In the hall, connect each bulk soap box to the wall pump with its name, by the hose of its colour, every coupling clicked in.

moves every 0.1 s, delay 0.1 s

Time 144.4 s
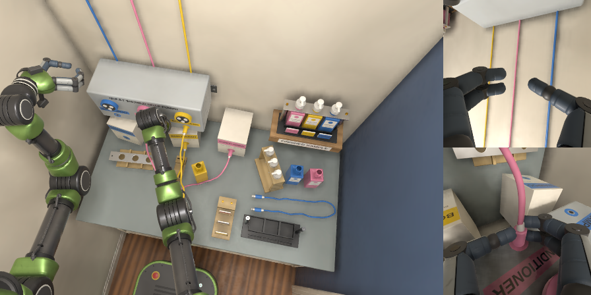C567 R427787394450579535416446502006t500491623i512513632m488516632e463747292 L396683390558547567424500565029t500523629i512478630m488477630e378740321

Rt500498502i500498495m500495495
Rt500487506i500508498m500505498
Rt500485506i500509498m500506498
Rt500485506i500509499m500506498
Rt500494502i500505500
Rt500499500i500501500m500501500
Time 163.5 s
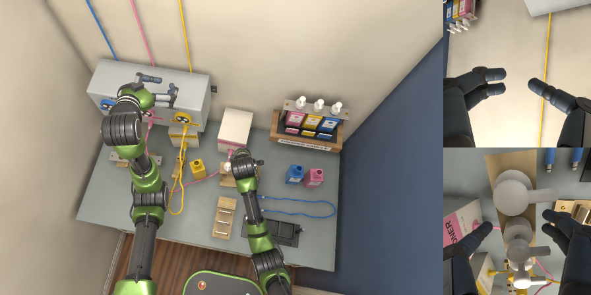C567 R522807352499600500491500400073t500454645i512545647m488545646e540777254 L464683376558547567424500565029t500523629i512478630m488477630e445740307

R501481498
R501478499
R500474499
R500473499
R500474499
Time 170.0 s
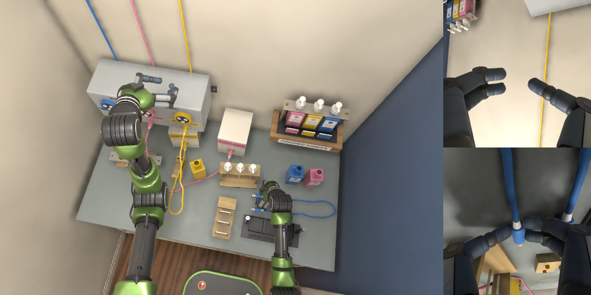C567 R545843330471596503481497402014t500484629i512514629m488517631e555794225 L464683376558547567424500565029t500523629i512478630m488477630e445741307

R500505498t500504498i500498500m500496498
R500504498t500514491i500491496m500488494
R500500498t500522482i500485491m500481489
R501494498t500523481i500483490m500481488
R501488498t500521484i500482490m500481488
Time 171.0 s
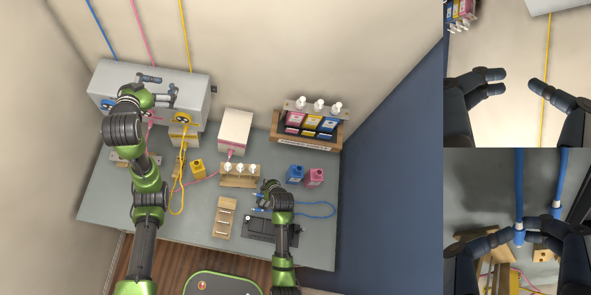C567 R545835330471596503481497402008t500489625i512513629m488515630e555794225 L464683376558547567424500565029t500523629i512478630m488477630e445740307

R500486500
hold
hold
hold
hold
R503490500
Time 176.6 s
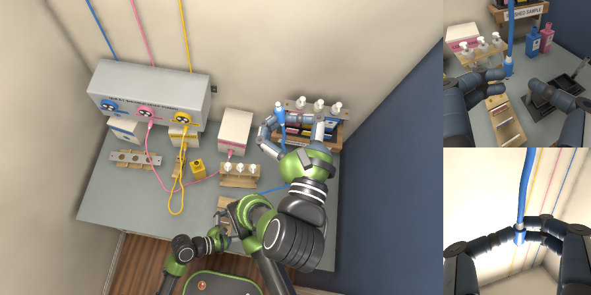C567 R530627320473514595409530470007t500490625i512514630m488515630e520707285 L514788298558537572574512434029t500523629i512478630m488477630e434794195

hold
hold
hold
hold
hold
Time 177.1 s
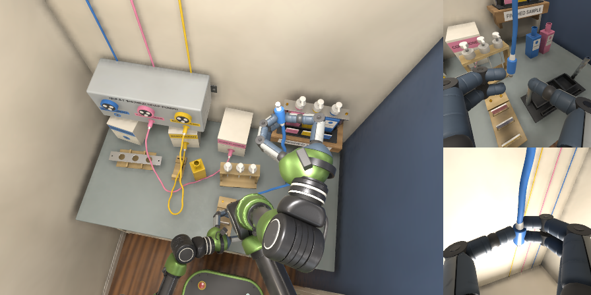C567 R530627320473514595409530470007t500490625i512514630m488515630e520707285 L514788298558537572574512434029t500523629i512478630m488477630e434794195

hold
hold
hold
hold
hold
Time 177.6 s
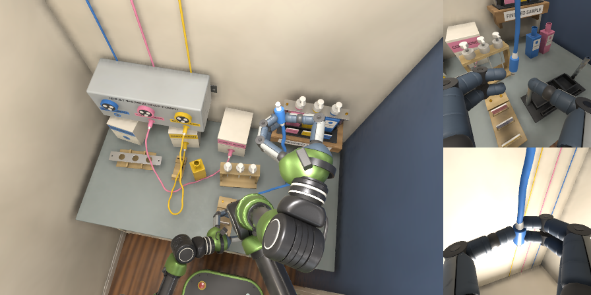C567 R530627320473514595409530470007t500490625i512514630m488515630e520707285 L514788298558537572574512434029t500523629i512478630m488477630e434794195

hold
hold
hold
hold
hold
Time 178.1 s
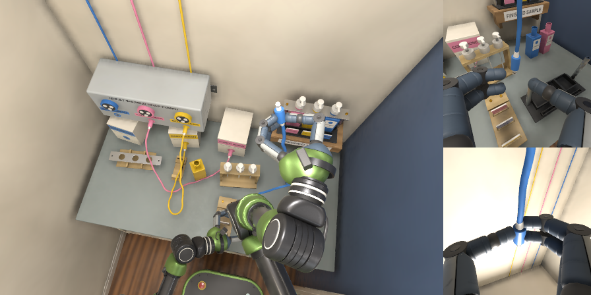C567 R530627320473514595409530470007t500490625i512514630m488515630e520707285 L514788298558537572574512434029t500523629i512478630m488477630e434794195

hold
hold
hold
hold
hold
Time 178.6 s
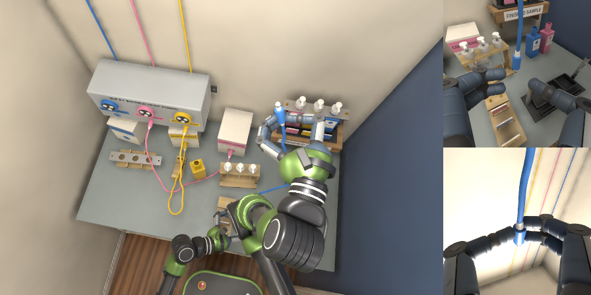C567 R530627320473514595409530470007t500490625i512514630m488515630e520707285 L514788298558537572574512434029t500523629i512478630m488477630e434794195

hold
hold
hold
hold
hold
L505501504t500502500i500498500m500498500
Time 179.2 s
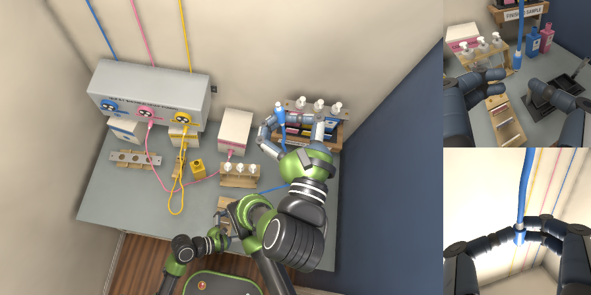C567 R530627320473514595409530470007t500490625i512514630m488515630e520707285 L514788298558537572574512434029t500523629i512478630m488477630e434794195

L510503510t500505500i500495500m500496500
L514505516m500496500
L516505518i500497500
L516505518
L514505515501500501500
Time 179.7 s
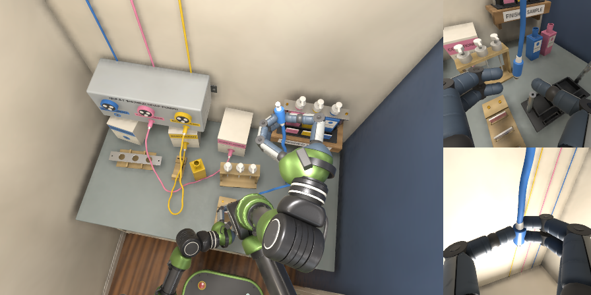C567 R530627320473514595409530470007t500490625i512514630m488515630e520707285 L520790305558537572574512434038t500528630i512473631m488474630e437796203

L509503509
hold
hold
hold
hold
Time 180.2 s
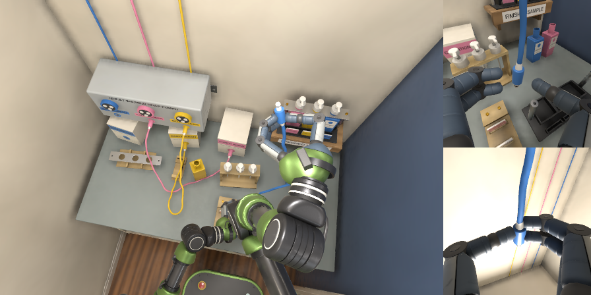C567 R530627320473514595409530470007t500490625i512514630m488515630e520706285 L522791307558537573574513434038t500528630i512473631m488473630e438797206

hold
hold
hold
L500500499
hold
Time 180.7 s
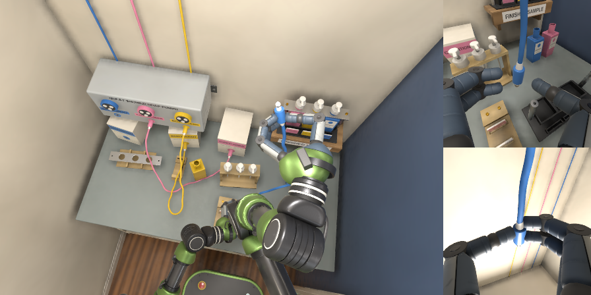C567 R530627320473514595409530470007t500490625i512514630m488515630e520707285 L522791307558537573574513434038t500528630i512473631m488473630e438797206

hold
L503500502500500499500t500499500
L506500504t500492496i500506498m500506498
L508500507501500499500t500497500i500503500m500503500
L509500508501500499500t500493497i500506498m500505498
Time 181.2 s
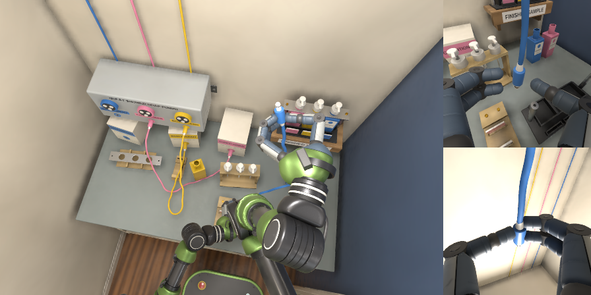C567 R530627320473514595409530470007t500490625i512514630m488515630e520707285 L523792309558536573574512434030t500524628i512476630m488477629e439797208

L509501508t500485492i500512495m500512495
L508500506500500498500t500497500i500502500m500502500
L505499504t500493498i500507499m500507499
Lt500509506i500495504m500495504
L501500499t500507504
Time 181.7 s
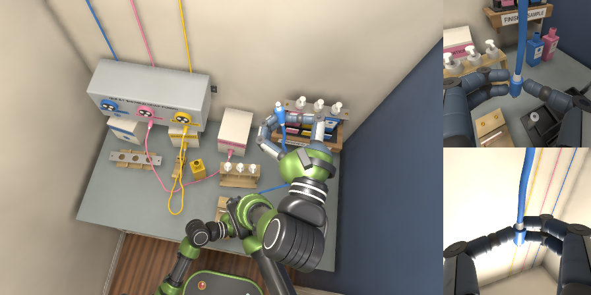C567 R530627320473514595409530470007t500490625i512514630m488515630e520707285 L526792312559535573575511434015t500515625i512483628m488483628e441797211

hold
hold
Li500499500
Lm500499500
Lt500495500i500505500m500505500
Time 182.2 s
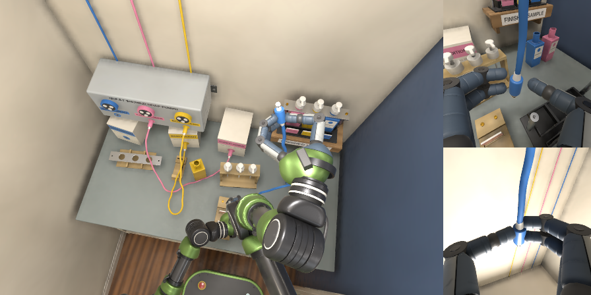C567 R530627320473514595409530470007t500490625i512514630m488515630e520706285 L526792312559535573575511434027t500523629i512479631m488479631e441797211

hold
Lt500495500i500505500m500505500
Lt500495500i500505500m500505500
Lt500495500i500505500m500505500
Lt500495500i500505500m500505500
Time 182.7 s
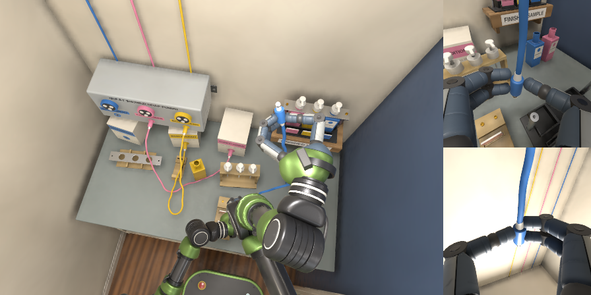C567 R530627320473514595409530470007t500490625i512514630m488515630e520707285 L526792312559535573575511434015t500516630i512485631m488484631e441797211

Lt500501500i500505500m500500499
Lt500495496i500504497m500505497
Lt500484488i500511492m500513492
Lt500476480i500517488m500519488
Lt500475479i500519487m500521487
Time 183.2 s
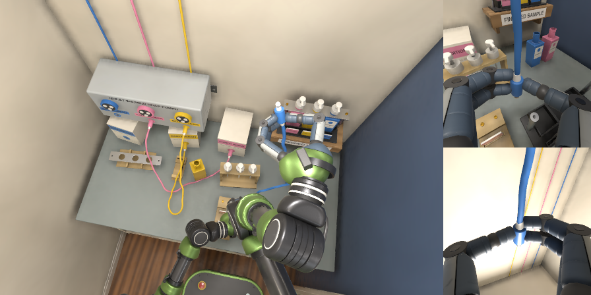C567 R530627320473514595409530470007t500490625i512514630m488515630e520707285 L526792312559535573575511434009t500513628i512488630m488486630e441797211

Lt500478482
Lt500479484
hold
hold
hold
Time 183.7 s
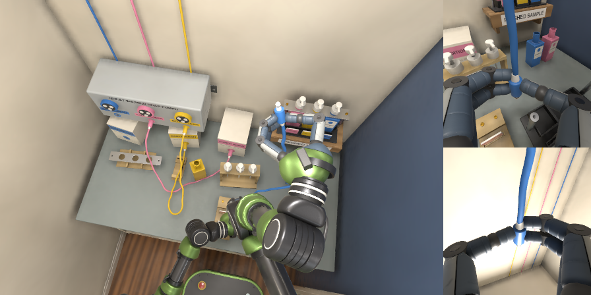C567 R530627320473514595409530470007t500490625i512514630m488515630e520707285 L526792312559535573575511434007t500511625i512488630m488486631e441797211

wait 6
L500494499
L500487499
L500479499
L501474499
L501474499
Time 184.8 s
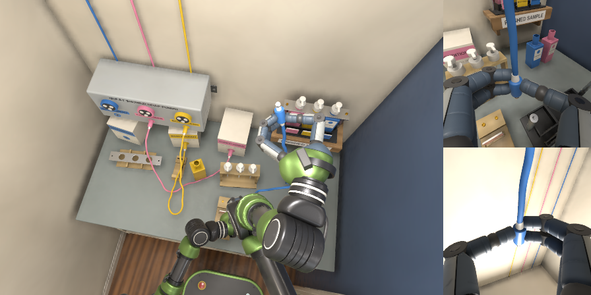C567 R530627320473514595409530470007t500490625i512514630m488515630e520707285 L526789312559535573575511434007t500511625i512487630m488486631e441797212

L501479499
L500488499
L500493499
hold
hold
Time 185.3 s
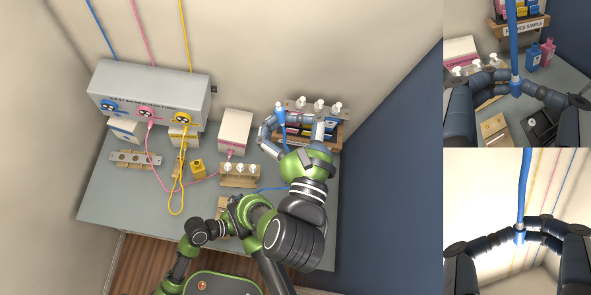C567 R530627320473514595409530470007t500490625i512514630m488515630e520707285 L526781312559535573575511434007t500511625i512487630m488486631e443798215

hold
hold
B501505503
B503514508
L499500499 B505524513
B506534518
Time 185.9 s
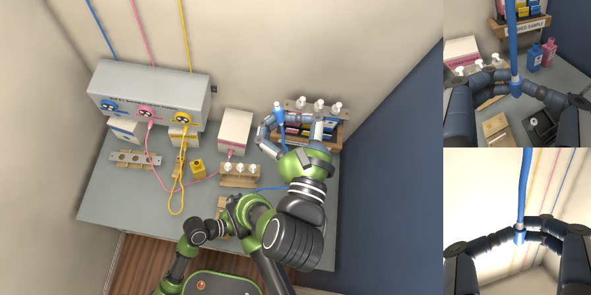C567 R529627321472513595410530469007t500490625i512514630m488515630e517706286 L524781313558535574575512435007t500511625i512487630m488486631e441798215

B508543523
B509551528
B510556531
B510561533
B511564535
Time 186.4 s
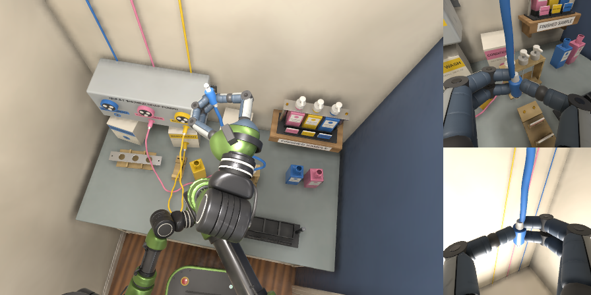C567 R489627333463514592413530460007t500490625i512514630m488515630e477706298 L486781325550535579581511443007t500511625i512487630m488486631e410798219

B511565536
B510565536
B510563535
B510559533
B510554530
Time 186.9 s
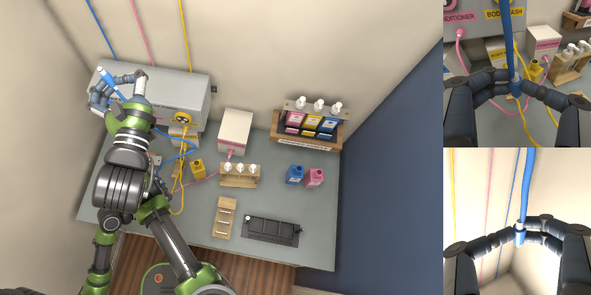C567 R442627342452514587419530451007t500490625i512514630m488515630e440706305 L440781333541535584587511453007t500511625i512487630m488486631e381798219

B508548526
B507540521
B506530517
R505499498500500500500 B504521512
R506499499 B502511506
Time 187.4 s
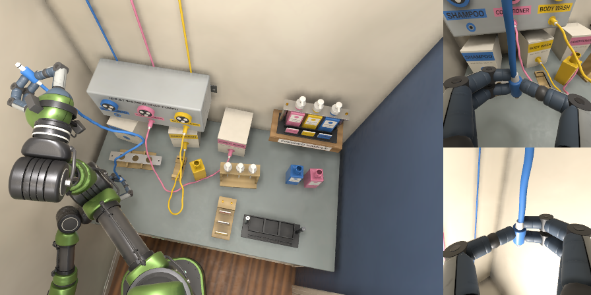C567 R405627345445514582423530443007t500490625i512514630m488515630e408706308 L405781336533535588591511461007t500511625i512487630m488486631e356798218

L503499499500500501500
hold
hold
hold
hold
